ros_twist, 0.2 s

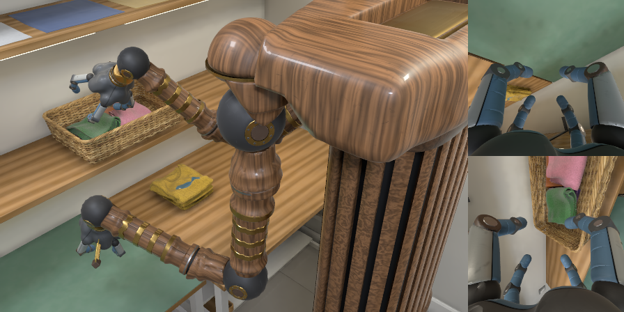R 770 185 596, 80 1 -60, -43 71 -56, 108, tips 0 -64 179, 63 0 179, 0 63 179, -63 0 179. L 629 332 213, 52 -24 -82, 6 97 -24, 79, tips 0 50 179, 49 0 179, 0 -49 178, -49 0 179. Base. Camera -407 785 1196, 59 -59 -55, -72 -69 -3

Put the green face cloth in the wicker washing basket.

right_twist: {linear: {x: -0.069, y: -0.062, z: 0.024}, angular: {x: 0.00, y: -0.07, z: -0.04}}
right_gripper: {position: 0.119}
right_thumb: {thumb_x: 0.000, thumb_y: 0.000, thumb_z: 0.000}
right_index: {index_x: 0.000, index_y: 0.000, index_z: 0.000}
right_middle: {middle_x: 0.000, middle_y: 0.000, middle_z: 0.000}
right_ring: {ring_x: 0.000, ring_y: 0.000, ring_z: 0.000}
left_twist: {linear: {x: -0.014, y: 0.023, z: 0.009}, angular: {x: 0.00, y: 0.00, z: 0.00}}
left_gripper: {position: 0.112}
left_thumb: {thumb_x: 0.000, thumb_y: 0.060, thumb_z: 0.000}
left_index: {index_x: 0.055, index_y: 0.000, index_z: 0.000}
left_middle: {middle_x: 0.000, middle_y: -0.056, middle_z: 0.000}
left_ring: {ring_x: -0.060, ring_y: 0.000, ring_z: 0.000}
cmd_vel: {linear: {x: 0.000, y: 0.000}, angular: {z: 0.00}}
